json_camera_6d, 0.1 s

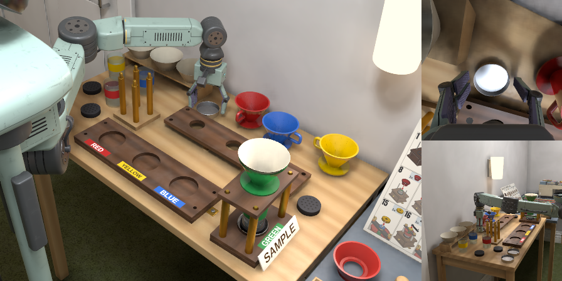R -8 -106 1539, -6 78 63, 94 26 -24, 87. Base. Camera 906, 6 -78 -62
{"arm": {"position": [-0.008, -0.106, 1.539], "rotation": [0.345, -0.573, 0.744, 0.937, 0.259, -0.236], "gripper": 0.087}, "base": [0.000, 0.000, 0.000]}

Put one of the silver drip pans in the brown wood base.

{"arm": {"position": [-0.008, -0.106, 1.539], "rotation": [0.345, -0.573, 0.743, 0.937, 0.258, -0.236], "gripper": 0.066}, "base": [0.000, 0.000, 0.000]}
